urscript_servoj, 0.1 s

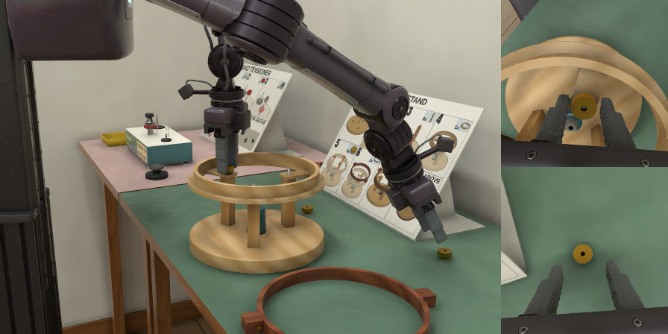R joints 67 21 -100 51 -36 -19 -67, 686 -162 61, 49 2 -87, 4 -100 0, 46. L joints 86 12 -110 112 -72 -11 159, 315 1 158, -1 0 -100, 51 86 0, 34. Torso joints 879. Base. Camera 218 -1120 471, 12 95 -27, 99 -13 0
servoj([1.1760, 0.3596, -1.7500, 0.8927, -0.6242, -0.3240, -1.1615]) # right
rq_move(148) # right
servoj([1.4948, 0.2049, -1.9138, 1.9544, -1.2636, -0.2006, 2.7666]) # left
rq_move(176) # left
set_torso([0.879])
set_base([0.000, 0.000, 0.0000])

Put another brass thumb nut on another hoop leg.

servoj([1.4951, 0.2048, -1.9140, 1.9545, -1.2635, -0.2006, 2.7656]) # left
rq_move(225) # left
set_base([0.000, 0.000, 0.0002])
